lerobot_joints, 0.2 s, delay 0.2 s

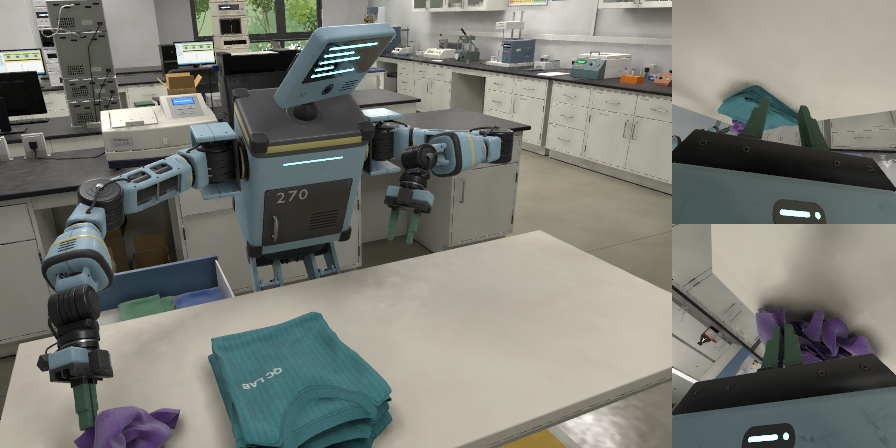R joints 111 64 -106 60 110 -25 -78, 669 -594 878, 72 1 -69, -63 43 -65, 4. L joints 116 58 -85 138 75 -64 34, 422 131 991, 36 -44 -82, 76 65 -1, 40. Torso joints 411. Base. Camera 1495 -445 1516, -87 33 -37, 37 93 -3
{"right_j1.pos": 110.9, "right_j2.pos": 64.1, "right_j3.pos": -106.4, "right_j4.pos": 59.7, "right_j5.pos": 110.1, "right_j6.pos": -25.0, "right_j7.pos": -78.3, "right_grip.pos": 4, "left_j1.pos": 115.5, "left_j2.pos": 57.9, "left_j3.pos": -84.9, "left_j4.pos": 137.9, "left_j5.pos": 74.8, "left_j6.pos": -63.7, "left_j7.pos": 34.5, "left_grip.pos": 36, "t1.pos": 411.1, "forward.pos": 0.0, "left.pos": 0.0, "turn_left.pos": 0.0}

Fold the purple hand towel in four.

{"right_j1.pos": 121.7, "right_j2.pos": 69.0, "right_j3.pos": -108.4, "right_j4.pos": 69.0, "right_j5.pos": 99.4, "right_j6.pos": -35.4, "right_j7.pos": -61.9, "right_grip.pos": 2, "left_j1.pos": 115.5, "left_j2.pos": 57.9, "left_j3.pos": -84.8, "left_j4.pos": 138.0, "left_j5.pos": 74.9, "left_j6.pos": -63.7, "left_j7.pos": 34.5, "left_grip.pos": 36, "t1.pos": 410.9, "forward.pos": -0.1, "left.pos": -0.1, "turn_left.pos": 0.0}
